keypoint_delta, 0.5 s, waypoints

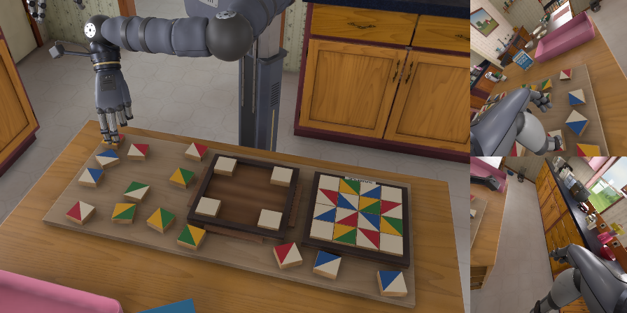R -463 490 1104, 0 100 0, -75 0 -66, 96, tips 15 -12 123, 21 106 124, 4 106 125, -13 107 122, -28 104 102. L -290 640 793, 1 100 0, -21 0 98, 54, tips 15 -12 124, 24 -81 125, 6 -81 125, -10 -40 66, -22 -39 60. Base. Camera 754, 0 68 74, 100 0 0

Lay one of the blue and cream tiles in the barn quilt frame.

R500500500 L472561494469500491528500507t500500500i500499500m500500500r500500500l501500500 B500500500
